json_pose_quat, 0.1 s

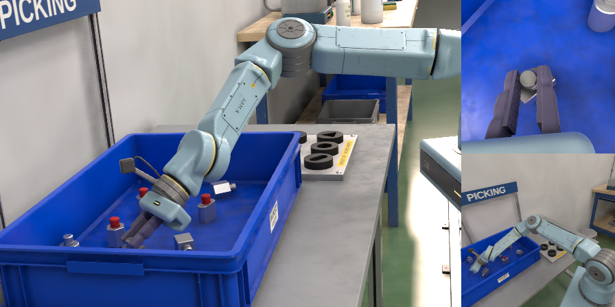R 789 218 56, 71 44 -55, 52 -85 0, 17. Base. Camera 652 1331 542, -4 -95 -30, -99 7 -8
{"arm": {"position": [0.789, 0.218, 0.056], "rotation": [0.129, -0.848, -0.238, -0.456], "gripper": 0.017}, "base": [0.000, 0.000, 0.000]}

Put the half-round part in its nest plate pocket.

{"arm": {"position": [0.788, 0.216, 0.062], "rotation": [0.127, -0.849, -0.234, -0.457], "gripper": 0.000}}
